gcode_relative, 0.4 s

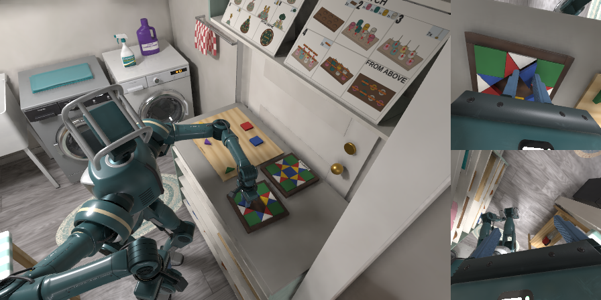R 307 -370 313, 0 0 -100, 0 -100 0, 110. L 491 121 52, 0 1 -100, -59 81 1, 29. Base. Camera 527 -572 1099, -13 69 -72, 98 19 0

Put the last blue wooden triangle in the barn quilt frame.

T2 G91 G1 X0.7 Y0.0 Z-5.6 A-0.4 B-0.1 C0.4 S26.9
